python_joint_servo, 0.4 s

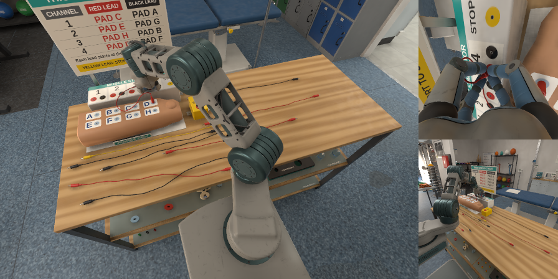R joints 20 -54 39 77 22 35 -117, 749 182 943, 53 -1 -85, -59 71 -37, 10, tips 0 -18 156, 11 0 155, 0 11 156, -18 0 156. Torso joints 566. Base. Head -18 56. Camera 7 141 1526, 53 -17 -83, -31 -95 0
arm.servo_j([0.342, -0.947, 0.688, 1.344, 0.381, 0.607, -2.041])
arm.gripper.move(0.010)
arm.move_thumb(0.000, -0.018, 0.156)
arm.move_index(0.011, 0.000, 0.155)
arm.move_middle(0.000, 0.011, 0.156)
arm.move_ring(-0.018, 0.000, 0.156)
torso.move(0.566)
base.move(0.000, 0.000, 0.000)
head.move(-0.316, 0.975)

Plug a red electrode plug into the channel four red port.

arm.servo_j([0.343, -0.948, 0.689, 1.344, 0.383, 0.601, -2.041])
arm.gripper.move(0.035)
arm.move_thumb(0.000, -0.026, 0.156)
arm.move_index(0.026, 0.000, 0.157)
arm.move_middle(0.000, 0.027, 0.157)
arm.move_ring(-0.026, 0.000, 0.157)
head.move(-0.314, 0.974)
